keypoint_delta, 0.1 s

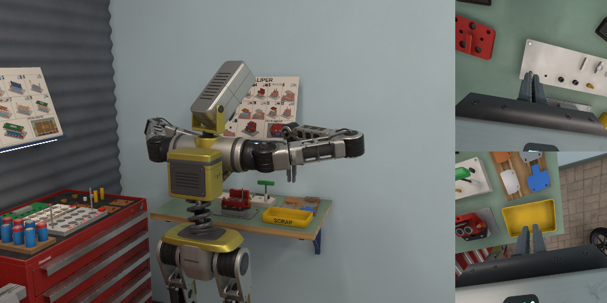R 257 470 1743, 5 99 13, 93 0 -37, 9. L -52 577 2021, 5 99 13, 93 0 -37, 4. Base. Camera 651, 0 20 98, 100 1 0

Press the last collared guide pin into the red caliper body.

R500500500496500502504500498 L500491500496499501505499497 B500500500
